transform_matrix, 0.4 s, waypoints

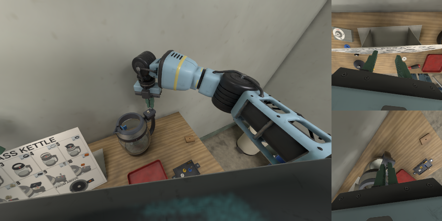R 516 15 252, 1 -1 -100, -32 -95 0, 8. L 312 515 301, -1 0 -100, 9 -100 0, 48. Base. Camera 95 -9 641, 69 -8 -72, -12 -99 0
right matrix: 0.949 -0.315 0.006 0.516 -0.315 -0.949 -0.005 0.015 0.007 0.003 -1.000 0.252; gripper: 0.008
left matrix: 0.996 0.093 -0.007 0.312 0.093 -0.996 0.001 0.515 -0.007 -0.002 -1.000 0.301; gripper: 0.048
base: 0.000 0.000 0.000

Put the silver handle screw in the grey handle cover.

right matrix: 0.949 -0.316 0.005 0.513 -0.316 -0.949 -0.005 0.012 0.007 0.003 -1.000 0.246; gripper: 0.000
left matrix: 0.996 0.093 -0.007 0.313 0.093 -0.996 0.001 0.514 -0.007 -0.002 -1.000 0.301
